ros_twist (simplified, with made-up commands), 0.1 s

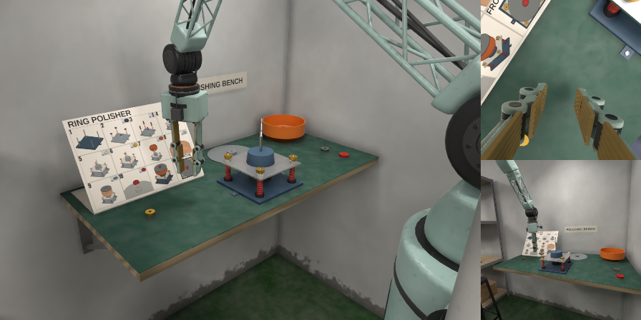R 863 -28 119, 0 -1 -100, -88 -47 0, 44. Base. Camera -85 608 625, 68 -62 -39, -67 -74 1

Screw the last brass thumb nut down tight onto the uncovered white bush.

twist: {linear: {x: -0.008, y: 0.155, z: -0.051}, angular: {x: -0.01, y: -0.02, z: 0.67}}
gripper: {position: 0.044}
cmd_vel: {linear: {x: 0.000, y: 0.000}, angular: {z: 0.00}}
